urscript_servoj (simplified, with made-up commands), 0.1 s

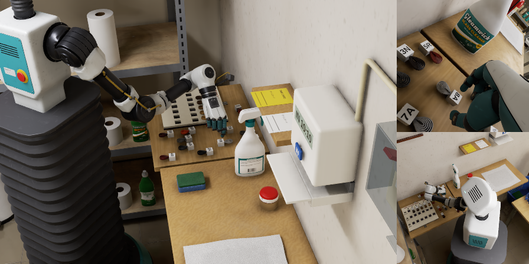R joints 22 15 67 -21 -110 116, 400 -452 875, -2 -3 -100, -62 -79 3, 22, tips 15 21 124, 15 73 125, 6 43 74, -10 40 65, -21 39 59. Torso joints 454. Base. Camera -1058 -1338 2092, 67 46 -58, 53 -85 -5
servoj([0.3917, 0.2553, 1.1697, -0.3663, -1.9133, 2.0300])
rq_move(196)
set_thumb([0.015, 0.021, 0.124])
set_index([0.015, 0.073, 0.125])
set_middle([0.006, 0.043, 0.074])
set_ring([-0.010, 0.040, 0.065])
set_little([-0.021, 0.039, 0.059])
set_torso([0.454])
set_base([0.000, 0.000, 0.0000])

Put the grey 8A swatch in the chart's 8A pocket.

servoj([0.4244, 0.2842, 1.0980, -0.2936, -1.9666, 2.1675])
set_index([0.015, 0.074, 0.125])
set_middle([0.006, 0.044, 0.073])
set_ring([-0.010, 0.040, 0.066])
set_base([0.000, 0.000, -0.0001])
